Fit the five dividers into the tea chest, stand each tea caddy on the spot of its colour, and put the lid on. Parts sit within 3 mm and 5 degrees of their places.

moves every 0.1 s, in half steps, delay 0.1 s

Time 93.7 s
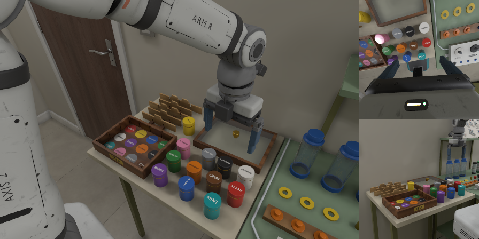C539 R529593350501600500574499433110e461497298

hold
B504500505
B513500516
B522501531
B525501539
R500500502 B520500536
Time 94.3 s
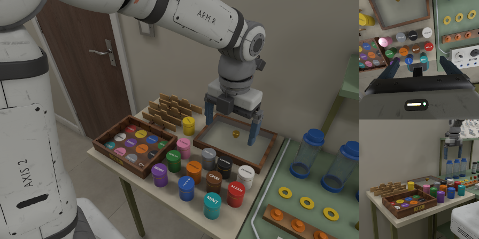C539 R531593358501600500576499435110e464497302

B510501524
hold
R499498496
hold
hold
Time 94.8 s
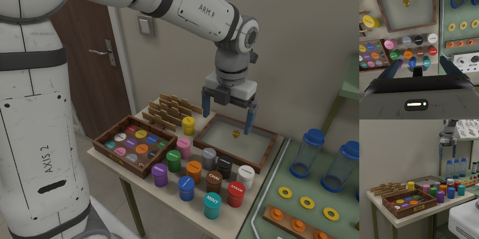C539 R530593364501600500579499439110e466497308

R487510524500512500460 B500500500
R474520548500524500460
R463530570500534500460
R457534581500540500460
R454536587500544500460
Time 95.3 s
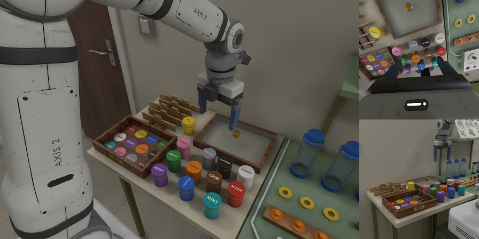C539 R524598376501600500566499425090e468498312

R454536587500544500460
R454536587502544500460
R454536587502544500460
R454536587500544500465
R454538587500544500500
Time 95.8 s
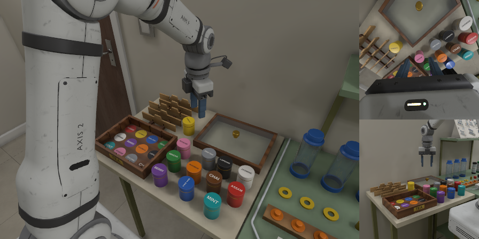C539 R512608399501600499531499405045e471502327

R454536587502542500500
R454536585502542500500
R454536587502544500500
R454538587500544500500
R454536587500544500500
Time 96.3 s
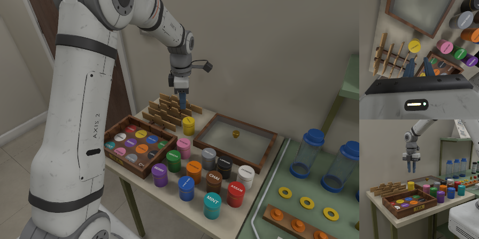C539 R500618422501600499491500400024e471511345

R456536587502544500500
R456536587502544500500
R457538583502542500500
R461542574502538500500
R467546561500530500500
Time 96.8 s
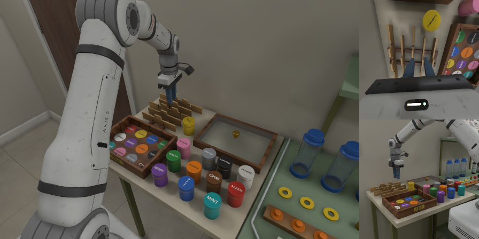C539 R488628445500600500454500411024e468525363

R480546537500520500500
R490538518
R497520504502502500500
hold
hold
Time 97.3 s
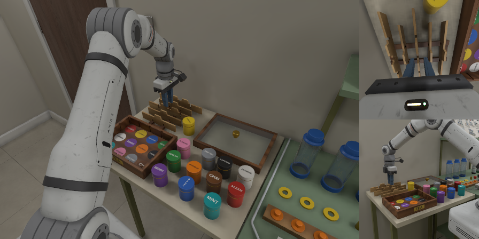C539 R484637452500600499443500418024e467534372

hold
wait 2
R504524503
R507548506500502500500
R505556505
R502544502
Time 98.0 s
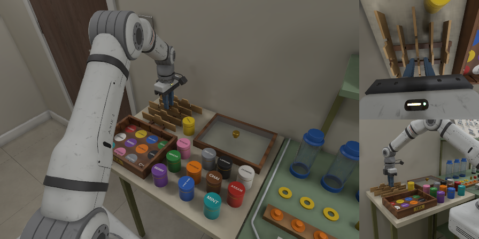C539 R485642453500600500443500418024e468537374

R498524498
hold
R500500500
hold
R500500500500500500476
hold
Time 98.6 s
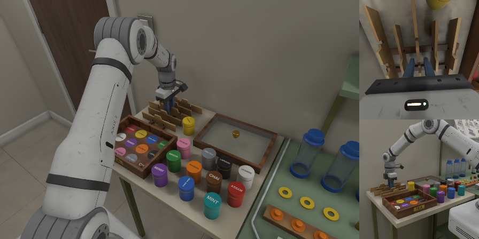C539 R485648453500600500443500418024e468540376

R500498500
hold
hold
hold
R500496500
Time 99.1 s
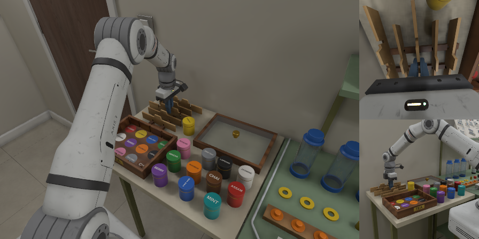C539 R485648453500600500443500418005e468540376

R500470500
R500440500
R497414495
R492406488
R475430460
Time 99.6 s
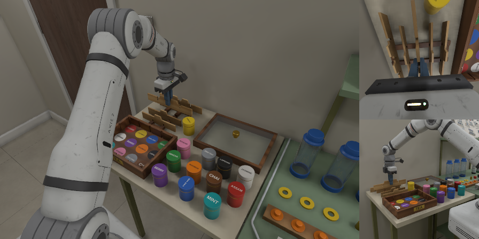C539 R485634453500600500443500418005e467535372

R457464430
R444486413
R443494409498500498500
R443500409
R443500409
